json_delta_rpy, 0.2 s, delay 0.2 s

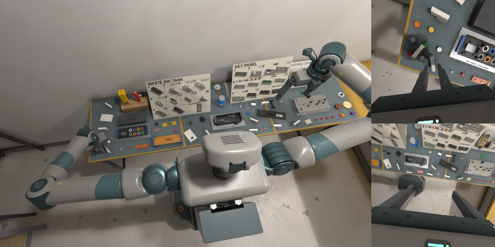R 351 -427 495, 0 0 -100, 0 -100 0, 128. L 376 614 66, 0 0 -100, 47 -88 0, 28. Base. Camera -24 137 1265, 38 -5 -92, -16 -99 -1

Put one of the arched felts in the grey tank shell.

{"left": {"position": {"x": -0.6, "y": -0.2, "z": -1.0}}}
